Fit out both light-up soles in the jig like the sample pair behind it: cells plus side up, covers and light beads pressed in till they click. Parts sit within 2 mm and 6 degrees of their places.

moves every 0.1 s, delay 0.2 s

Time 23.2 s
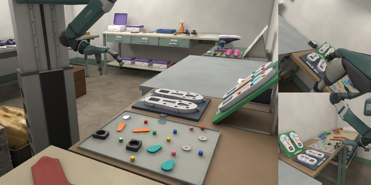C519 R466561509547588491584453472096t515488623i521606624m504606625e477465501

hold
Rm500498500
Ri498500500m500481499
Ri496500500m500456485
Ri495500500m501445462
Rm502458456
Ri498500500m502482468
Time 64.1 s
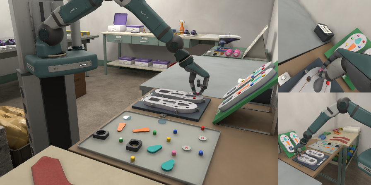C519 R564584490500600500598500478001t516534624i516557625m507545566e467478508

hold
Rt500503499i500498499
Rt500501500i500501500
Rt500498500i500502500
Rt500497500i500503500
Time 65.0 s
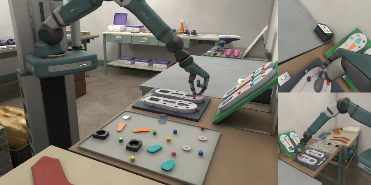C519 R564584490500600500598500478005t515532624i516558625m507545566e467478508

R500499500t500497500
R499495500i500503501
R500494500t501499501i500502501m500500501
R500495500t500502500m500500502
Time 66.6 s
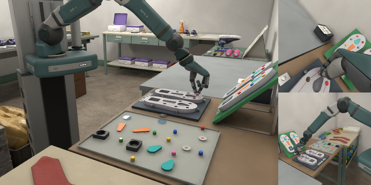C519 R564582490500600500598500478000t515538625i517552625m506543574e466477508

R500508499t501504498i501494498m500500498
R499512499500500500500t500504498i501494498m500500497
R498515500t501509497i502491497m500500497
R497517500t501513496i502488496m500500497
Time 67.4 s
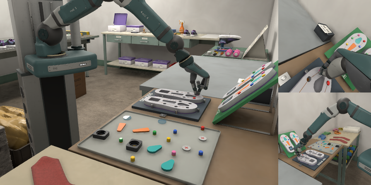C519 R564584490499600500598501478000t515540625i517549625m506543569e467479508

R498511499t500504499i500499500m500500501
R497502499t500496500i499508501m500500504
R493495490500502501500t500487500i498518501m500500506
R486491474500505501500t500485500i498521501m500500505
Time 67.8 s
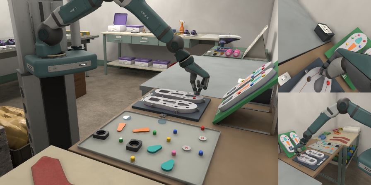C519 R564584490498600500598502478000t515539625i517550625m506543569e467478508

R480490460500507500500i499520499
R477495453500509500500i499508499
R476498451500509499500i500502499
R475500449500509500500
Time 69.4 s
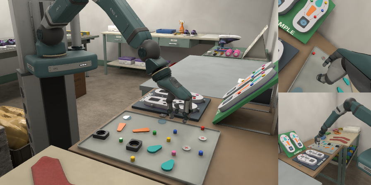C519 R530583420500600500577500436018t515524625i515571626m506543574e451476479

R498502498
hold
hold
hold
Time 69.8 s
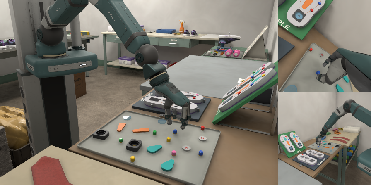C519 R529585418500600500577500436018t515524625i515571626m506543574e452477477

R500505500t500506500i500494500
R500510500
R500513499t500506500i500494500
R499512499t500505500i500494500
R499508500t500505500i500494500
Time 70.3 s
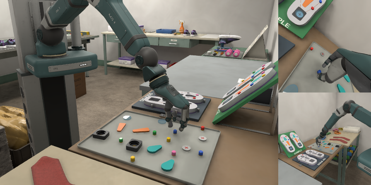C519 R529588417500600500577500436010t515529625i515565626m506543574e452479477

Rt500505500i500494500
Rt500505500i501494500
Rt500505500i501494500
Rt500502499i500497499
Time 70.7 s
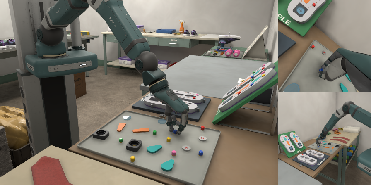C519 R529590417500600500577500436002t515534625i516559626m506543574e453480476

Rt501506498i501494498m500500498
R500499500i501494497m500500497
R500490501t501508498i501493498m500500497
R501480504i501493498m500500497
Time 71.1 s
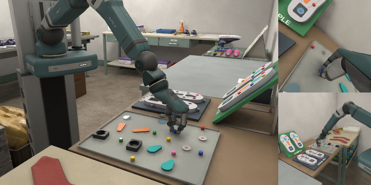C519 R529590417500600500577500436001t515535625i516558626m506543572e453480476

R505474516500497500500
R509476530500495500500m500500497
R513484542500493500500
R515494549500492500500
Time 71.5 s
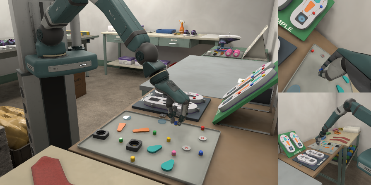C519 R531580425500600500579500439000t515535625i516558626m506544569e451474481

R516499552500491500500m500500498
R516500553500491501500
R516500554501491501500
R516501554501491500500
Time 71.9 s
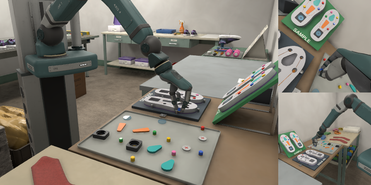C519 R536580444500600500586500449001t515535625i516558626m506544567e453469490

R517500553500490500500
R516500553500490500500
R516500553500490500500
R515501551500491500500
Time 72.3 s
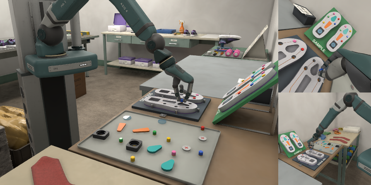C519 R542580465500600500592500461000t515535625i516558626m506544567e455467498

R513503542500492500500
R510504531500495500500
R505504518501497500500
hold
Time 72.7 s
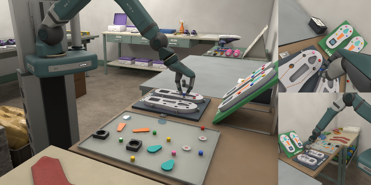C519 R547581482500600500596500471000t515535625i516558626m506544567e458467505

R500500502
hold
hold
R500502500
R500504500
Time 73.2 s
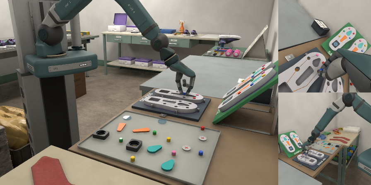C519 R548581484500600500596500472000t515535625i516558626m506544567e458467506

R500505500
R500504500
R500504500
R500504500
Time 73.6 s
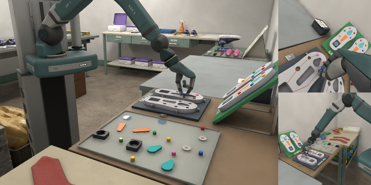C519 R548583484500600500596500472000t515535625i516558626m506544567e459468505

hold
hold
R500501500500500500500
hold
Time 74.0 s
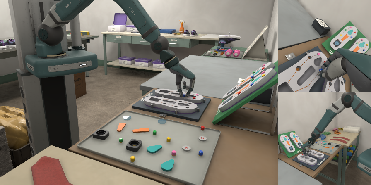C519 R548584484500600500596500472000t515535625i516557626m506544567e459469505

hold
Rt500504499i500497499
Rt500501500i500500501
Rt500498500i500502500
Rt500496500i499504500
Ri499505499
Rt500497500
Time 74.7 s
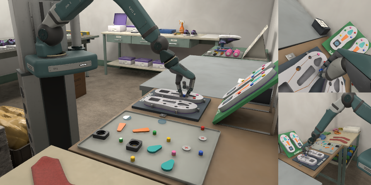C519 R548584484500600500596500472003t515533625i516558626m506544566e459469505

hold
Ri500503500
Rt501497500
hold
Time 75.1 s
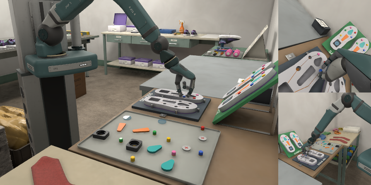C519 R548584484500600500596500472007t515531625i515563625m506544566e459469505

R500499500
R500495500t500500499m500500508
R500493500t500509498i501493498m500500507
Rt501518495i502485495m500500502
Rt500500501i500499501m500500502
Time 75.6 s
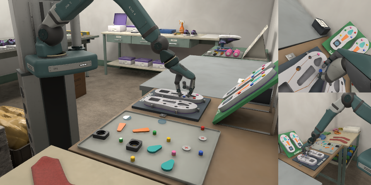C519 R548583484500600500596500472008t516530624i516564625m506543570e459468505

Rt500504499i500496499m500500501
Rt499492502i499507502m500500502
Rt499500501i500499501m500500501
Rt499500502i499501502
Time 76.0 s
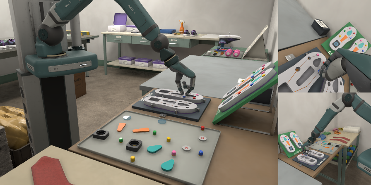C519 R548582484500600500596500472000t516538623i516556624m506543573e459468506

Rt500503501i500498501
Rt500505500i500495500
Rt500506500i501494500
Rt500504500
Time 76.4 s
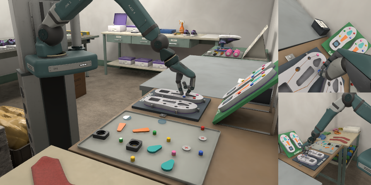C519 R548582484500600500596500472000t515538625i516557626m506543574e459468506

R500500499500500501500t500505498i501494498
R501501499501500502500t501510496i502489496m500500497
R501504499501500502500t501509497i502491497
R500508500t501505499i501495499m500500497
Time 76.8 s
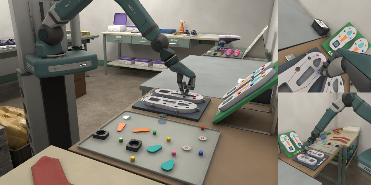C519 R548582483499600500596501472000t515541624i517552626m506543573e459468505

R499511500t500504499i500496499m500500497
R498515500t501509498i501491497m500500497
R498517500t502513496i502487495m500500497
R498517500t501509497i501491497m500500497
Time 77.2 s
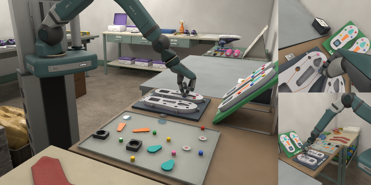C519 R548584483499600501596502472000t515542624i517552626m507543570e460470505

Rt502507497i501492497m500501498
hold
hold
R498506500t501504499i501496499
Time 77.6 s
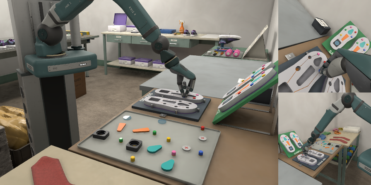C519 R548584483499600500596501472000t514542624i517552626m507544566e460470505

R497497497501501502500t500501500i499500500m500499500
R492492481500504501500t499498500i499502500
R486489463500507500500t500494500i499506500m500499502
R483492451500509500500t500483500i498519500m500500504
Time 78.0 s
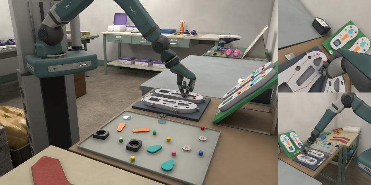C519 R548583482497600501596503471000t514541624i516553626m507544566e458468504

R483497447500510500500t501484500i498521500m500500506
R482500446499510499500i499514499m500500505
R481500445499510499500i500504499m500500502
R480500445500510500500m500500502
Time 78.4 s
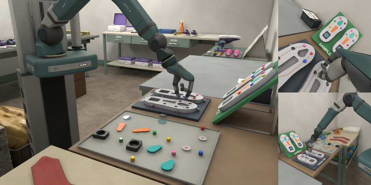C519 R541581463498600501591502459015t515526624i515569626m507543571e455468496

R481500445500510500500
R481500445499510500500
R481500445499509499500
R481500445499509499500
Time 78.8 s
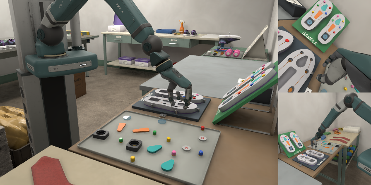C519 R534581441499600501584502446018t515523624i515571626m507543574e452470487

R481500446499509500500
R481501447500509500500
R482504450500508500500
R486509461499506499500
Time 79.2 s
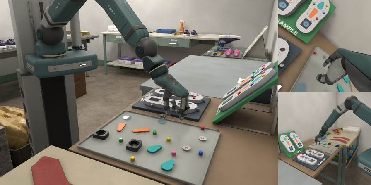C519 R527581420499600501577501436018t515523624i515571626m507543574e449474478

R490513474499504499500
R494510487
hold
R499500499500500500500
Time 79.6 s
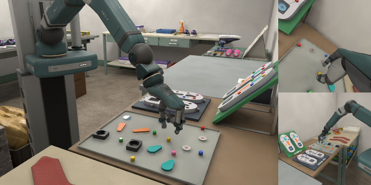C519 R522584406500600500571500430018t515523624i515571626m507543574e449479472

hold
hold
R500505500t500505500i500493499
R499511500
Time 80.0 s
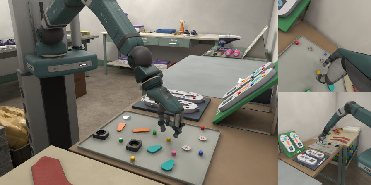C519 R522585405500600500571500430018t515523624i515570626m507543574e449479472

R499514500i500494500
R499513500t500504500i500496500
R500508500t500504500i500496500
Rt500504500i501495500
